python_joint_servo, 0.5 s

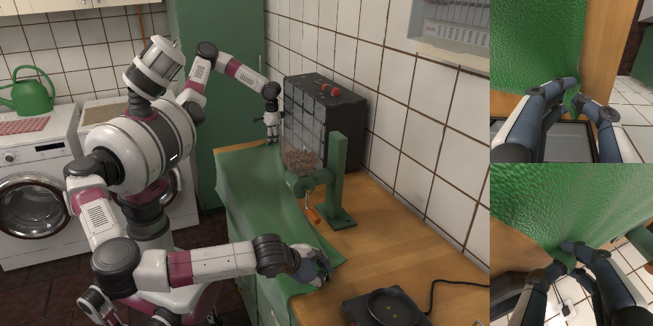R joints 93 36 96 76 -73 -47 -91, 737 -88 919, 33 66 -68, -58 71 41, 0, tips 0 -4 145, 23 -6 143, 0 13 149, -23 -5 143. L joints 49 126 116 116 -71 -62 -54, 283 601 906, -1 0 -100, -69 72 0, 1, tips 0 5 143, 23 -1 144, 0 -14 148, -23 -3 145. Torso joints 153. Camera 920 -774 1640, -44 76 -49, 88 47 -6
right.servo_j([1.620, 0.631, 1.676, 1.323, -1.275, -0.813, -1.580])
right.gripper.move(0.000)
right.move_thumb(0.000, -0.004, 0.145)
right.move_index(0.023, -0.006, 0.143)
right.move_middle(0.000, 0.013, 0.149)
right.move_ring(-0.023, -0.005, 0.143)
left.servo_j([0.862, 2.192, 2.033, 2.023, -1.240, -1.074, -0.940])
left.gripper.move(0.001)
left.move_thumb(0.000, 0.005, 0.143)
left.move_index(0.023, -0.001, 0.144)
left.move_middle(0.000, -0.014, 0.148)
left.move_ring(-0.023, -0.003, 0.145)
torso.move(0.153)

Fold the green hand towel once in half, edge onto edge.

right.servo_j([1.609, 0.629, 1.700, 1.328, -1.312, -0.820, -1.558])
right.move_thumb(0.000, 0.010, 0.138)
right.move_middle(0.000, -0.002, 0.143)
right.move_ring(-0.023, -0.005, 0.144)
left.servo_j([0.880, 2.211, 2.003, 2.015, -1.230, -1.061, -0.969])
left.gripper.move(0.026)
left.move_thumb(0.000, 0.023, 0.145)
left.move_index(0.023, -0.023, 0.147)
left.move_middle(0.000, -0.019, 0.146)
left.move_ring(-0.023, -0.020, 0.147)
